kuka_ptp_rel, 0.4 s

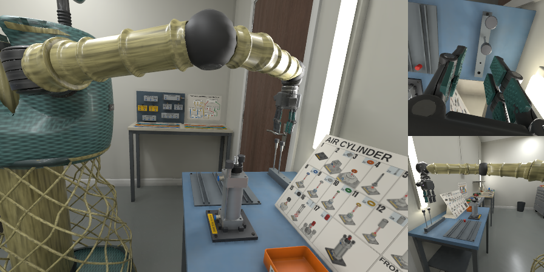R joints 100 28 81 69 101 89 -39, 927 -145 250, -1 1 -100, 98 -18 -1, 39. Torso joints 712. Base. Camera 471 -862 376, 16 96 -22, 99 -15 6

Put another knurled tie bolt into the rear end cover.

PTP_REL {A1 -1.45, A2 -2.18, A3 -0.36, A4 -2.94, A5 -0.59, A6 -0.87, A7 -7.32}
